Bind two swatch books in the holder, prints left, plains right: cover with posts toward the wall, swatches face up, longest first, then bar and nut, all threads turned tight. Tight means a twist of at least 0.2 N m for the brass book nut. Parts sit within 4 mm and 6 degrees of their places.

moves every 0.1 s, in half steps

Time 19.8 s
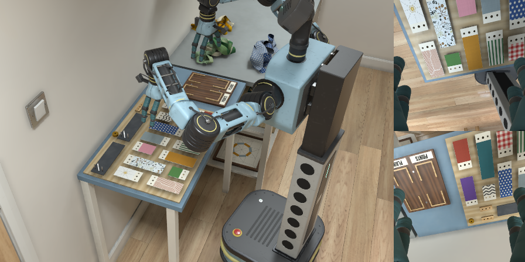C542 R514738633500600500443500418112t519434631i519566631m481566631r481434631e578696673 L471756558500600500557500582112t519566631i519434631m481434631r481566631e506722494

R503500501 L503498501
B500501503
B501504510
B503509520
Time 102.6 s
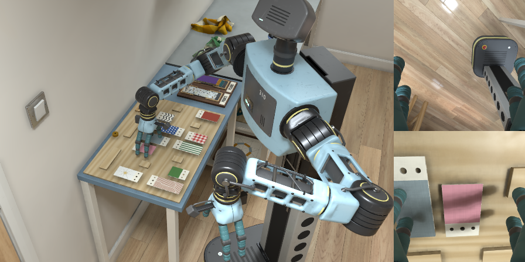C542 R457811575498600494463493407112t519436631i519564631m481564631r481436631e518747625 L517724408500600500466500594112t519566631i519434631m481434631r481566631e590690400

R497508495
R500510500
R501512502
R503510501
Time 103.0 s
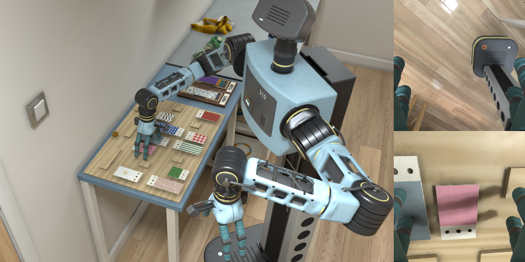C542 R457813574497600493463493407112t519436631i519564631m481564631r481436631e518748624 L517724408500600500466500594112t519566631i519434631m481434631r481566631e590690400

R504506502
R505504504
R504502507
R505502509
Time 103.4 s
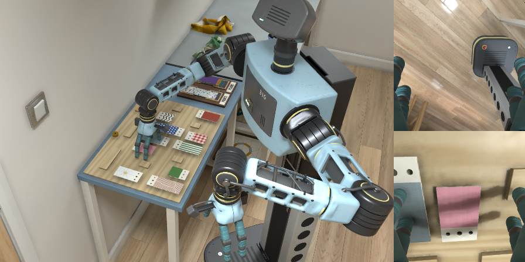C542 R457814574497600493463493407112t518436631i519564631m481564631r481436631e519748624 L517724408500600500466500594112t519566631i519434631m481434631r481566631e590690400

R505502509
hold
hold
hold
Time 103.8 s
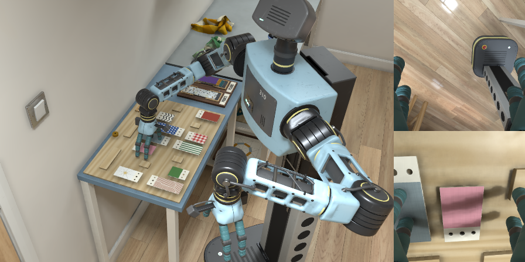C542 R457814575497600493463493407112t518436631i519564631m481564631r481436631e519748625 L517724408500600500466500594112t519566631i519434631m481434631r481566631e590690400

hold
R502492503
R503480505t500506500i500494500m500494500r500505500
R512460516502500499500t500512500i500488500m500488500r500512500
R521448529503500498500t500512500i500489500m500488500
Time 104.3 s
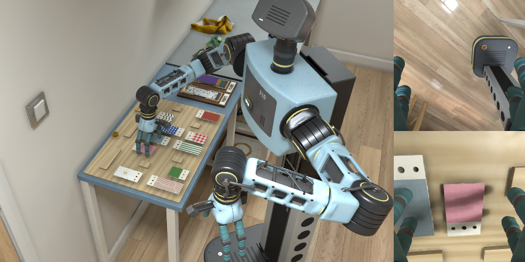C542 R458810576498600494463493407096t518445631i519556632m481556631r481444632e519746626 L517724408500600500466500594112t519566631i519434631m481434631r481566631e590690400

R536456551508500498500t500511500i500489500m500489500r500511500
R545476566510500497500t500512500i500489500m500489500r500511500
R544504565509500495500t500511500i500489500m500488500r500511500
R537524553507500496500t500504500i500491500m500496500r500509500
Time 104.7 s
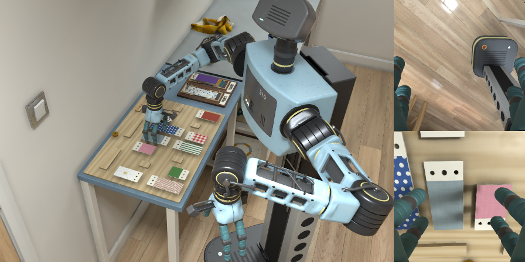C542 R465807586499600498463498407070t519459631i519544632m481543631r481456632e523738634 L517724408500600500466500594112t519566631i519434631m481434631r481566631e590690400

R523532533t500503500i500497500m500496500r500504500
R512528516t500501500i500501500m500499500r500499500
Rt500506500i500493500m500491500r500507500
Rt500501500i500497500m500497500r500502500
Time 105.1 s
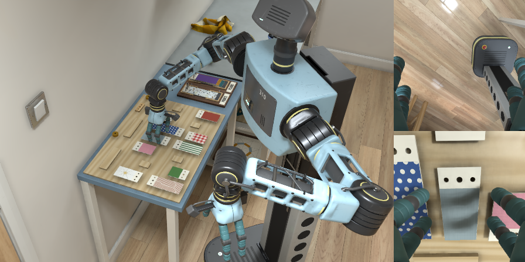C542 R467811589500600500463500407062t519462631i519540632m481539631r481460632e525737635 L517724408500600500466500594112t519566631i519434631m481434631r481566631e590689400

Rt500505499i500492499m500493499r500508499
R503500501t500498500i500501500m500501500r500499500
Ri500502500m500502500
Ri500503500r500497500
hold
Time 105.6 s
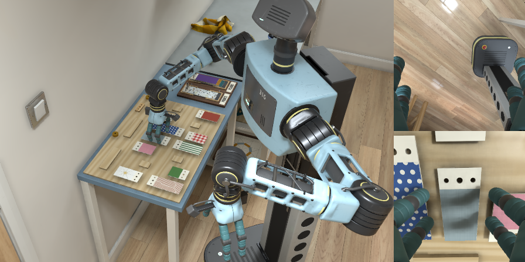C542 R467811589500600500463500407063t519461631i519539631m481539631r481461631e525737635 L517724408500600500466500594112t519566631i519434631m481434631r481566631e590690400

R500500500i500500499m500499500r500500499
R502506499t500504499i500493499m500493499r500507499
R502514499t500503500i500497500m500497500r500503500
R502524499500498500500t500506500i500492500m500492500r500508500
R503528501t500501500i500501500m500501500r500499500
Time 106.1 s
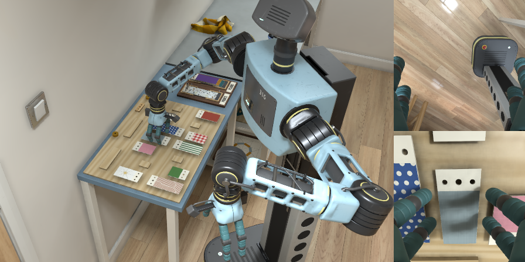C542 R467813589500600500463500407055t519464631i519535631m481534631r481465631e525739634 L517724408500600500466500594112t519566631i519434631m481434631r481566631e590690400

R503526501
R503518501t500498500i500503500r500497500
R501512502
hold
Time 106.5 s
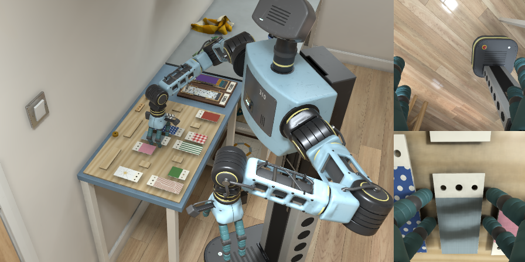C542 R467817589500600500463500407056t519464631i519536631m481536631r481464631e526740633 L517724408500600500466500594112t519566631i519434631m481434631r481566631e590690400

hold
Rt500505500i500495500m500495500r500505500
hold
Rt500505500i500495500m500495500r500505500
